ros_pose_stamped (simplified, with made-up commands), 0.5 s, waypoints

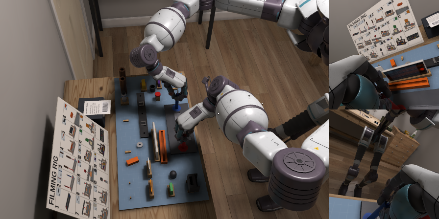R 650 -110 111, -8 2 -100, -90 42 8, 0, tips 18 50 152, 34 74 154, 8 66 152. L 644 99 114, 7 5 -100, -91 -40 -9, 1, tips 24 -48 152, 33 -70 154, 8 -68 152. Base. Camera 828 760 1167, -9 -60 -79, -99 13 1
right_pose: {position: {x: 0.6501, y: -0.1098, z: 0.1114}, orientation: {x: 0.536, y: -0.844, z: -0.031, w: 0.026}}
right_gripper: {position: 0.0000}
right_thumb: {thumb_x: 0.0184, thumb_y: 0.0504, thumb_z: 0.1517}
right_index: {index_x: 0.0339, index_y: 0.0739, index_z: 0.1540}
right_middle: {middle_x: 0.0081, middle_y: 0.0657, middle_z: 0.1520}
left_pose: {position: {x: 0.6439, y: 0.0991, z: 0.1141}, orientation: {x: -0.838, y: 0.544, z: -0.018, w: 0.039}}
left_gripper: {position: 0.0007}
left_thumb: {thumb_x: 0.0239, thumb_y: -0.0475, thumb_z: 0.1524}
left_index: {index_x: 0.0334, index_y: -0.0696, index_z: 0.1538}
left_middle: {middle_x: 0.0079, middle_y: -0.0677, middle_z: 0.1524}
base: {forward: 0.0000, left: 0.0000, turn_left: 0.000}

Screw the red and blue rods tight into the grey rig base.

right_pose: {position: {x: 0.6484, y: -0.1095, z: 0.1119}, orientation: {x: 0.214, y: -0.976, z: -0.041, w: 0.008}}
right_thumb: {thumb_x: 0.0240, thumb_y: 0.0742, thumb_z: 0.1416}
right_index: {index_x: 0.0313, index_y: 0.0613, index_z: 0.1498}
right_middle: {middle_x: 0.0081, middle_y: 0.0585, middle_z: 0.1481}
left_pose: {position: {x: 0.6454, y: 0.1023, z: 0.1153}, orientation: {x: -0.598, y: 0.800, z: -0.035, w: 0.027}}
left_gripper: {position: 0.0000}
left_thumb: {thumb_x: 0.0250, thumb_y: -0.0722, thumb_z: 0.1423}
left_index: {index_x: 0.0312, index_y: -0.0590, index_z: 0.1496}
left_middle: {middle_x: 0.0080, middle_y: -0.0609, middle_z: 0.1489}
base: {forward: -0.0002, left: 0.0000, turn_left: 0.000}
